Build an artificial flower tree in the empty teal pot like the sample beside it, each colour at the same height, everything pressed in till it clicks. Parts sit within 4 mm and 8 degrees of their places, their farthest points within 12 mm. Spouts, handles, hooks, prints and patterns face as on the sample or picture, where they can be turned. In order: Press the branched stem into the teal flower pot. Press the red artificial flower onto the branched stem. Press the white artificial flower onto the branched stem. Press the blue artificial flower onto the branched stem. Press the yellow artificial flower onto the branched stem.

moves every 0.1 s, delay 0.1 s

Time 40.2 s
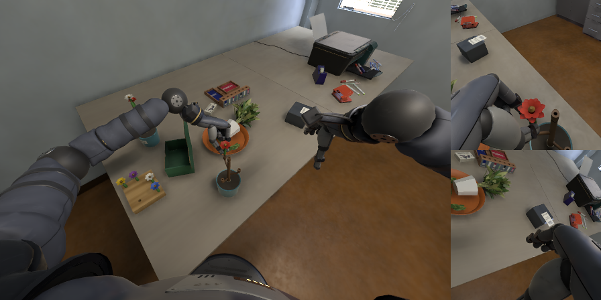C552 R561590322500600500512500599096t515488623i521606624m504606625r487607622l472604602e629568268 L501616341523587456412500453001t517467624i518447626m506455563r490457556l478458551e405587305

hold
L500501500
L501502501
L501503501
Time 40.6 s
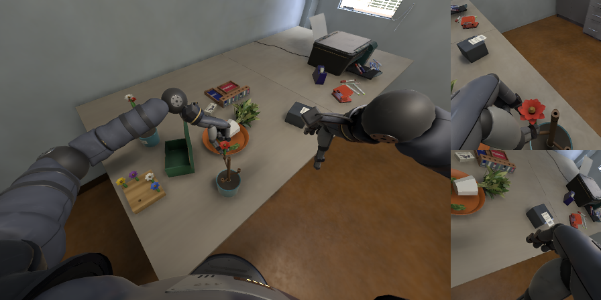C552 R561590322500600500512500599096t515488623i521606624m504606625r487607622l472604602e629569268 L501617341523587456412500453001t517467624i518447626m506455563r490457556l478458551e405587305

L501505500
L500506500
L500506500
L500504500
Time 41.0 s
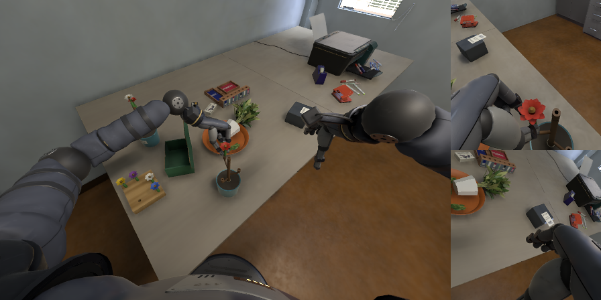C552 R561590322500600500512500599096t515488623i521606624m504606625r487607622l472604602e629569268 L501619341523587456412500453001t517467624i518447626m506455563r490457556l478458551e406588305

hold
hold
L500500500
hold
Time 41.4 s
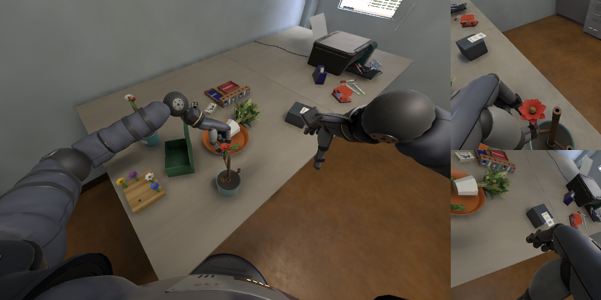C552 R561590322500600500512500599096t515488623i521606624m504606625r487607622l472604602e629569268 L501620341523587456412500453001t517467624i518447626m506455563r490457556l478458551e406589305

Lt502477491i503523489m500500501l500500501
L500501500t503467485i506533481
L500502500t503467484i506534481
L499503500t504467484m500500499
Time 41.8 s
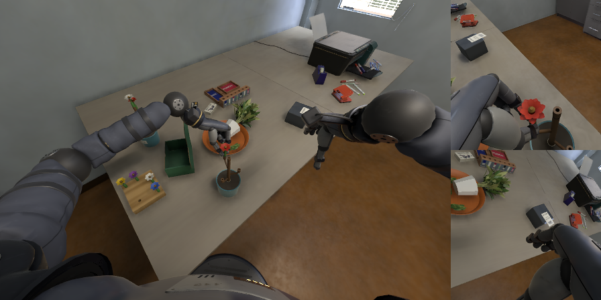C552 R561590322500600500512500599096t515488623i521606624m504606625r487607622l472604602e629569268 L501620341523587456412500453000t517466624i516447626m506455564r490457556l478458551e406589305

L499504500l501500500
L499505500t503468485
L500506500
L500508499
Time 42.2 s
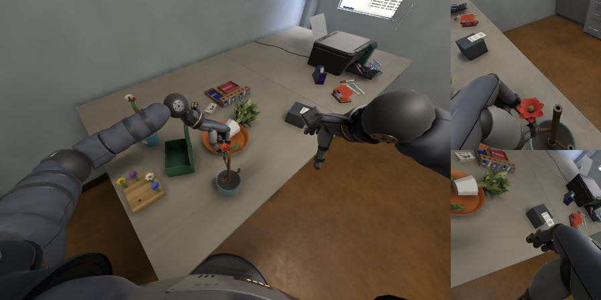C552 R561590322500600500512500599096t515488623i521606624m504606625r487607622l472604602e629569269 L501621342524587456412500453000t517466624i516447626m506455563r490457556l478458551e406589304

L500509499
hold
hold
L500505499t502474489i506529486
L500502499t501490497i502511496
